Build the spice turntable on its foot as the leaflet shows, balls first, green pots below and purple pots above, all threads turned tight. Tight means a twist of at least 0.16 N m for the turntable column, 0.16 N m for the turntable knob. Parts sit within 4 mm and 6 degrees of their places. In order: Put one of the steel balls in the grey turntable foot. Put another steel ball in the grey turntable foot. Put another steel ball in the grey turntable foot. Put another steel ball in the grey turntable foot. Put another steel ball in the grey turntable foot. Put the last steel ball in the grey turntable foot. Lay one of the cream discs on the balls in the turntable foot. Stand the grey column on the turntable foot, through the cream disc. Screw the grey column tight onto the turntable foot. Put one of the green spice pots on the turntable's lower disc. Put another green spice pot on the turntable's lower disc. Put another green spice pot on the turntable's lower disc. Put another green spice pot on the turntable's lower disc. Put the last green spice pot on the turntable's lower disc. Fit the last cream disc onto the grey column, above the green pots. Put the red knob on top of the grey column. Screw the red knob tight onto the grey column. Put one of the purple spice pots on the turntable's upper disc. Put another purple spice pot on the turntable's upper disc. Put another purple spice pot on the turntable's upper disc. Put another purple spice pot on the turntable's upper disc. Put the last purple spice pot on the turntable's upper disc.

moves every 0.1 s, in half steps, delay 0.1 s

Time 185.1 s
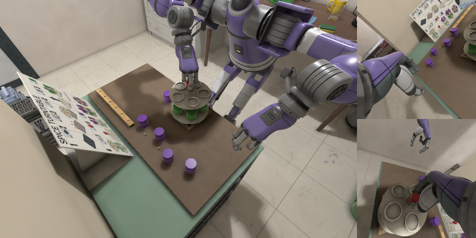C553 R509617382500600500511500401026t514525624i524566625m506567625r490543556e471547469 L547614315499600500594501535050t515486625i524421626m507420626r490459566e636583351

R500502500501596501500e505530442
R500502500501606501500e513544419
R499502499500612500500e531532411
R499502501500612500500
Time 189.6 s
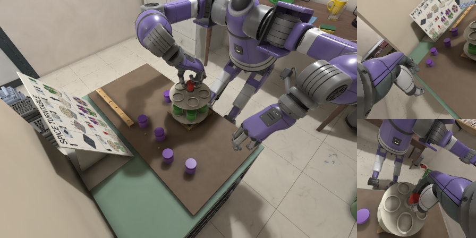C553 R509617382500600500598500519029t515523624i524567626m506568625r490540566e472582443 L547614315499600500594501535050t515486625i524421626m507420626r490459566e636583351

R500500500499612499500i498489496m500487495e451482591
R500500500499610499500t502521494i498488496m499486495r500500497
R497500500499606499500i498489497r500500497
R497500500499604499500
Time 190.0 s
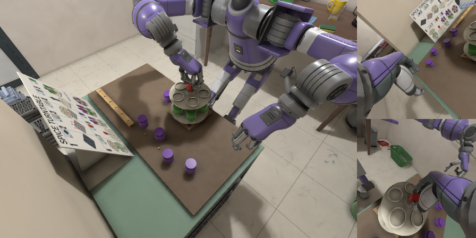C553 R509617382499600501583501444026t515525624i524566625m506567625r490540562e462579460 L547614315499600500594501535050t515486625i524421626m507420626r490459566e636582352

R499500501499598499500r500500497e504434534
R500500500499596499500
R499500501500594500500r500501497e515458492
R499500501499594501500e517480470
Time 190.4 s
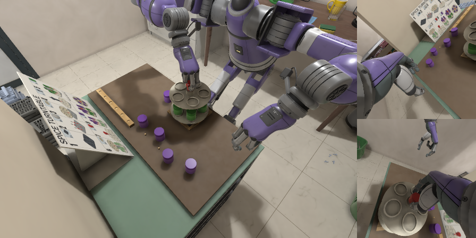C553 R509617382500600501525501403026t515525624i524566625m505567625r490540559e462566468 L547614315499600500594501535050t515486625i524421626m507420626r490459566e636583351

R500500500499600501500
R500500500500608500500r500501499
R500500500501610501500
R500500500501612501500e569468414
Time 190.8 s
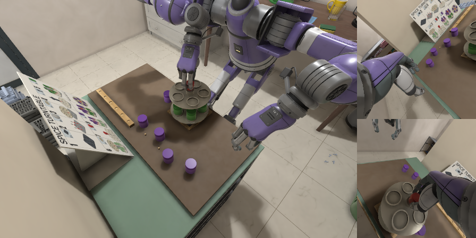C553 R509617382501600500453501411026t515525624i524566625m505567625r490541557e467561459 L547614315499600500594501535050t515486625i524421626m507420626r490459566e636582351

R500500500500616503500t501521494r499501499e576466418
R500500500500616503500e579474424
R500500500501614501500
R500500500501610501500
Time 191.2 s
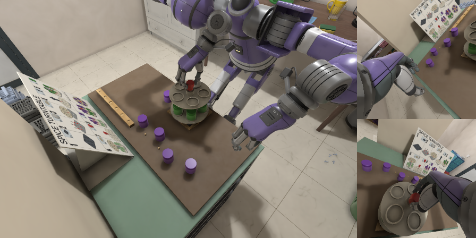C553 R509617381501600499403500475026t515525624i524566625m505567625r489543556e482555442 L547614315499600500594501535050t515486625i524421626m507420626r490459566e636583351

R501500501501582501500
R501500501501538501500
R500500503500510500500
Rt500515496i499493498m500490496
